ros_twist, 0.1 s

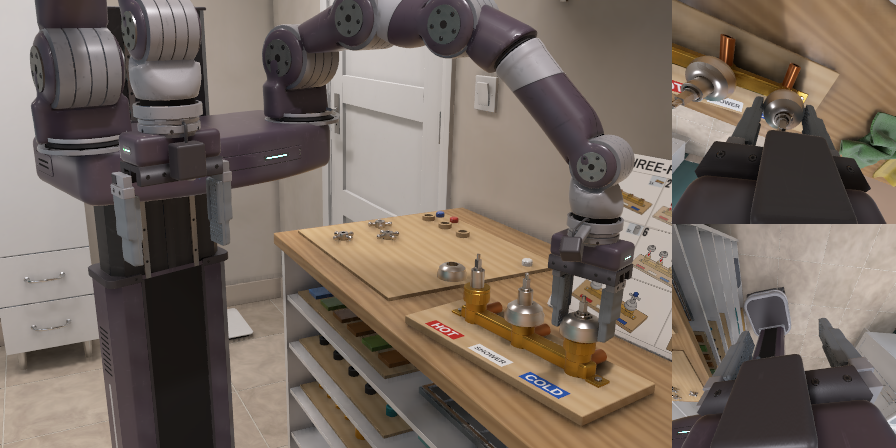R 359 -206 260, 0 0 -100, 0 -100 0, 94. L 576 275 93, -1 0 -100, 100 5 -1, 57. Base. Camera 1013 -526 491, -74 61 -29, 64 77 -1

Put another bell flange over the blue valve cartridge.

right_twist: {linear: {x: 0.000, y: 0.000, z: 0.000}, angular: {x: 0.00, y: 0.00, z: 0.00}}
right_gripper: {position: 0.094}
left_twist: {linear: {x: -0.003, y: 0.004, z: -0.044}, angular: {x: 0.00, y: 0.00, z: 0.00}}
left_gripper: {position: 0.047}
cmd_vel: {linear: {x: 0.000, y: 0.000}, angular: {z: 0.00}}
